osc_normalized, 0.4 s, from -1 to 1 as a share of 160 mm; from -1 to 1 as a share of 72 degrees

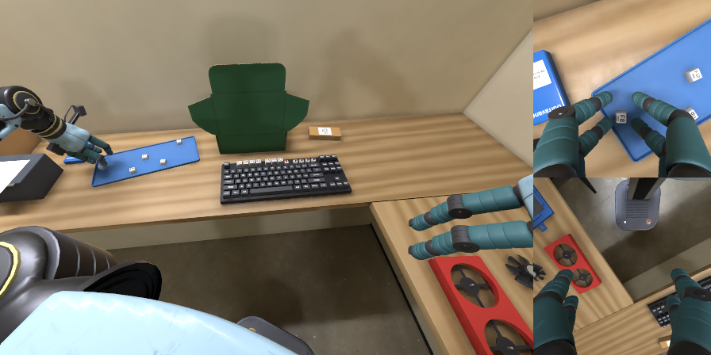R 284 -151 1255, 0 0 -100, 0 100 0, 112, tips 19 -66 131, 19 66 131, -19 66 131, -19 -66 131. L 317 679 1040, 30 6 -95, 22 -98 0, 22, tips 19 19 131, 19 -19 131, -19 -19 131, -19 19 131. Base. Camera 122 34 1475, 58 27 -77, 42 -91 0

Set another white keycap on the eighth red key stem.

[0.000, 0.000, 0.000, 0.000, 0.000, 0.000, -1.00, 0.000, 0.000, 0.000, 0.000, 0.000, 0.000, 0.000, 0.000, 0.000, 0.000, 0.000, 0.000, 0.014, 0.001, -0.010, 0.003, -0.007, -0.014, 0.61, 0.000, 0.000, 0.000, 0.000, 0.000, 0.000, 0.000, 0.007, 0.003, 0.000, 0.000, 0.000, 0.000, 0.000, 0.000]
